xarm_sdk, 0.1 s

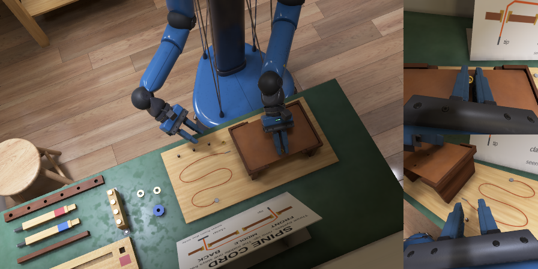R 479 -350 131, 64 53 -56, 64 -77 0, 28. L 639 -107 131, 80 -14 -58, -18 -98 0, 13. Base. Camera 997 -394 1375, -38 5 -92, 36 93 -10
right.set_servo_cartesian([479.4, -350.3, 130.9, 179.5, -56.1, 40.2])
right.set_gripper_position(255)
left.set_servo_cartesian([639.4, -107.0, 131.3, 179.9, -54.4, -10.0])
left.set_gripper_position(117)
base.move(0.0, 0.0, 0.0)

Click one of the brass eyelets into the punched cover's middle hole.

right.set_servo_cartesian([479.7, -350.3, 130.9, 179.6, -56.1, 40.2])
left.set_servo_cartesian([639.1, -108.0, 130.0, 180.2, -53.9, -10.3])
left.set_gripper_position(207)
base.move(-0.1, -0.1, 0.0)
